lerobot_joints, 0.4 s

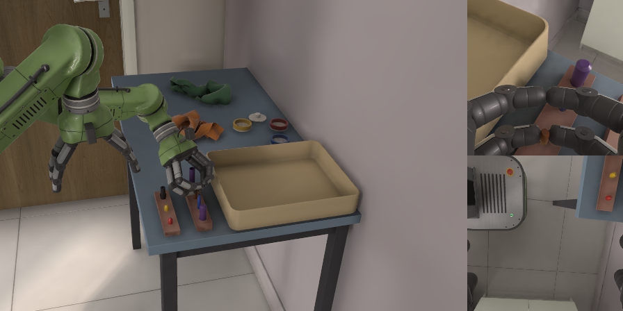R joints -19 -62 79 105 117 158 131, 300 -98 234, 7 12 -99, 100 4 7, 126, tips 18 -74 147, 18 74 147, -18 74 147, -18 -74 147. L joints -2 -7 34 58 71 -79 37, 551 12 56, 32 -69 -64, -91 -42 0, 0, tips 18 8 131, 18 -7 131, -18 -11 131, -18 11 131. Torso joints 813. Base. Camera 222 -947 789, 33 78 -53, 93 -36 5
{"right_j1.pos": -18.9, "right_j2.pos": -61.8, "right_j3.pos": 79.1, "right_j4.pos": 105.2, "right_j5.pos": 117.4, "right_j6.pos": 157.8, "right_j7.pos": 130.8, "right_grip.pos": 100, "right_thumb_x.pos": 18.4, "right_thumb_y.pos": -73.8, "right_thumb_z.pos": 146.7, "right_index_x.pos": 18.4, "right_index_y.pos": 73.6, "right_index_z.pos": 146.7, "right_middle_x.pos": -18.4, "right_middle_y.pos": 73.6, "right_middle_z.pos": 146.7, "right_ring_x.pos": -18.4, "right_ring_y.pos": -73.7, "right_ring_z.pos": 146.7, "left_j1.pos": -1.6, "left_j2.pos": -7.2, "left_j3.pos": 34.1, "left_j4.pos": 58.5, "left_j5.pos": 70.5, "left_j6.pos": -79.0, "left_j7.pos": 36.5, "left_grip.pos": 0, "left_thumb_x.pos": 18.4, "left_thumb_y.pos": 7.5, "left_thumb_z.pos": 130.9, "left_index_x.pos": 18.4, "left_index_y.pos": -7.2, "left_index_z.pos": 130.5, "left_middle_x.pos": -18.4, "left_middle_y.pos": -10.6, "left_middle_z.pos": 131.4, "left_ring_x.pos": -18.4, "left_ring_y.pos": 10.6, "left_ring_z.pos": 131.4, "t1.pos": 813.3, "forward.pos": 0.0, "left.pos": 0.0, "turn_left.pos": 0.0}

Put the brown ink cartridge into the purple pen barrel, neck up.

{"right_j1.pos": -18.9, "right_j2.pos": -61.8, "right_j3.pos": 79.1, "right_j4.pos": 105.2, "right_j5.pos": 117.4, "right_j6.pos": 157.8, "right_j7.pos": 130.8, "right_grip.pos": 100, "right_thumb_x.pos": 18.4, "right_thumb_y.pos": -73.8, "right_thumb_z.pos": 146.7, "right_index_x.pos": 18.4, "right_index_y.pos": 73.6, "right_index_z.pos": 146.7, "right_middle_x.pos": -18.4, "right_middle_y.pos": 73.6, "right_middle_z.pos": 146.7, "right_ring_x.pos": -18.4, "right_ring_y.pos": -73.6, "right_ring_z.pos": 146.7, "left_j1.pos": -1.6, "left_j2.pos": -8.6, "left_j3.pos": 36.3, "left_j4.pos": 60.1, "left_j5.pos": 70.5, "left_j6.pos": -81.1, "left_j7.pos": 39.2, "left_grip.pos": 0, "left_thumb_x.pos": 18.4, "left_thumb_y.pos": 7.5, "left_thumb_z.pos": 129.9, "left_index_x.pos": 18.4, "left_index_y.pos": -4.7, "left_index_z.pos": 128.9, "left_middle_x.pos": -18.4, "left_middle_y.pos": -5.4, "left_middle_z.pos": 129.0, "left_ring_x.pos": -18.4, "left_ring_y.pos": 5.3, "left_ring_z.pos": 129.0, "t1.pos": 813.2, "forward.pos": 0.0, "left.pos": 0.0, "turn_left.pos": 0.0}
